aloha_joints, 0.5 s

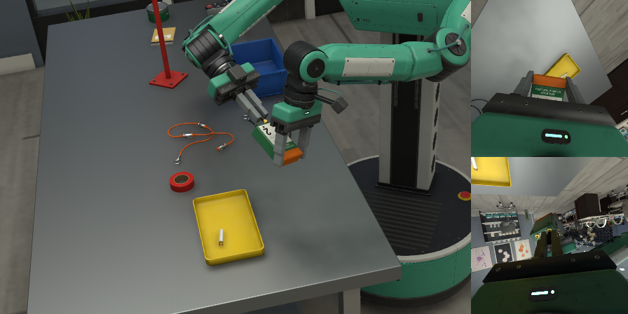R joints 55 37 -36 91 -92 61 151, 730 -158 234, 43 77 -46, -87 49 0, 9. L joints 78 -7 -49 44 -135 92 110, 798 -64 186, 26 -13 -96, 90 -33 29, 65. Torso joints 609. Camera 1951 413 1077, -72 -38 -58, -40 91 -11
[1.369, -0.131, -0.856, 0.776, -2.350, 1.609, 1.912, 0.59, 0.954, 0.654, -0.636, 1.589, -1.606, 1.062, 2.635, 0.08, 0.609]

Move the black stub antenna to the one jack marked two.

[1.370, -0.130, -0.855, 0.777, -2.349, 1.611, 1.912, 0.50, 0.959, 0.663, -0.650, 1.588, -1.591, 1.046, 1.543, 0.00, 0.609]
